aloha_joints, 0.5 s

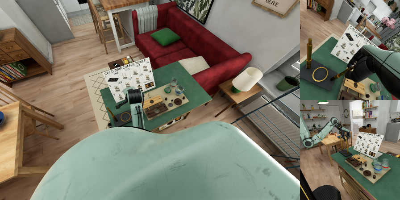R joints 29 0 128 8 -91 -11, 491 -174 243, 0 0 -100, 97 -26 0, 7, tips 18 38 149, 23 75 151, 8 53 88, -13 50 78. Torso joints 839. Camera 83 -41 953, 40 -30 -86, -60 -80 0
[0.508, -0.008, 2.230, 0.144, -1.591, -0.196, 0.06, 0.018, 0.038, 0.149, 0.023, 0.075, 0.151, 0.008, 0.053, 0.088, -0.013, 0.050, 0.078, 0.839]

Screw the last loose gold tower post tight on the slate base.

[0.507, -0.008, 2.229, 0.143, -1.590, -0.196, 0.00, 0.014, 0.055, 0.148, 0.029, 0.058, 0.148, 0.008, 0.053, 0.088, -0.013, 0.050, 0.078, 0.839]
